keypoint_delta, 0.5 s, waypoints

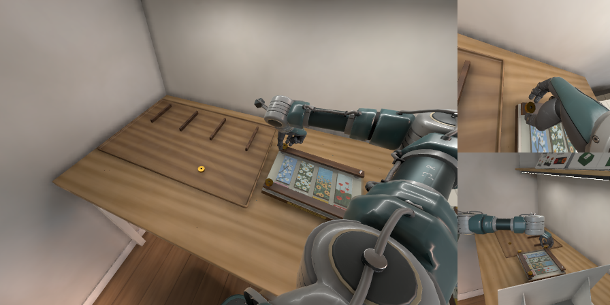R 219 488 510, 0 100 -1, 82 1 58, 31, tips 15 24 124, 24 70 125, 6 70 125, -10 40 66, -21 39 60. Base. Head -38 46. Camera 555, 0 72 69, 100 0 0

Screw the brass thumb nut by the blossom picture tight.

R499500499548500475452500526t500500500m500500500r500500500l500500499 B500500500
